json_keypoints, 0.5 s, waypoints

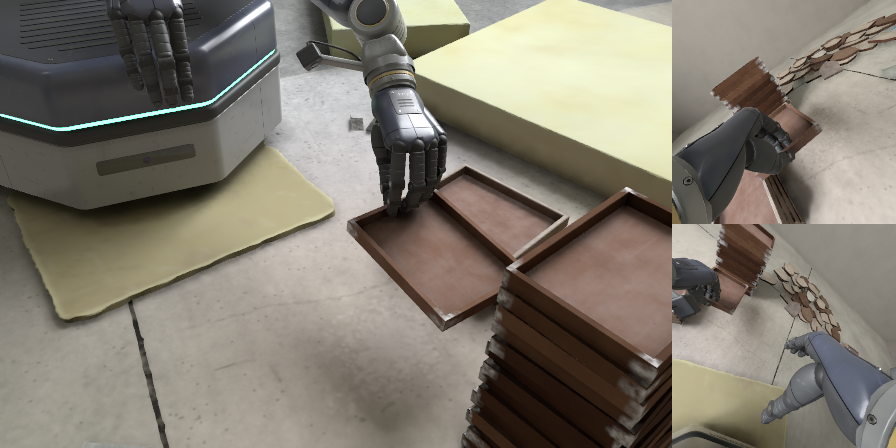R 359 46 276, 0 0 -100, 100 0 0, 96, tips 15 -12 123, 21 106 124, 4 106 125, -13 107 122, -28 104 102. L 507 271 127, 30 -14 -94, -95 2 -31, 1, tips 17 -38 124, 22 -56 126, 3 -51 125, -12 -48 121, -28 -50 109. Camera 1080 -27 608, -73 28 -63, 36 93 -1
{"right": {"points": [358.9, 45.7, 396.4, 300.6, 45.6, 276.5, 416.6, 45.5, 276.2], "thumb": [14.9, -12.0, 123.1], "index": [21.1, 105.6, 124.2], "middle": [3.9, 106.3, 125.3], "ring": [-12.6, 106.7, 121.6], "little": [-28.2, 104.3, 102.2]}, "left": {"points": [471.0, 287.9, 239.9, 497.2, 270.9, 123.6, 516.8, 270.4, 129.9], "thumb": [17.2, -38.0, 124.4], "index": [22.0, -56.2, 125.9], "middle": [3.4, -51.0, 125.5], "ring": [-12.3, -47.8, 121.4], "little": [-27.5, -49.7, 109.4]}}

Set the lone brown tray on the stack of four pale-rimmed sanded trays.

{"right": {"points": [358.8, 45.8, 396.3, 300.7, 45.7, 276.4, 416.7, 45.6, 276.3]}, "left": {"points": [418.4, 349.2, 268.2, 446.7, 336.6, 151.8, 465.6, 339.2, 157.8], "thumb": [17.0, -65.6, 112.4], "index": [19.8, -38.0, 117.8], "middle": [4.2, -42.0, 120.5], "ring": [-11.7, -44.3, 119.5], "little": [-27.0, -49.8, 109.4]}}
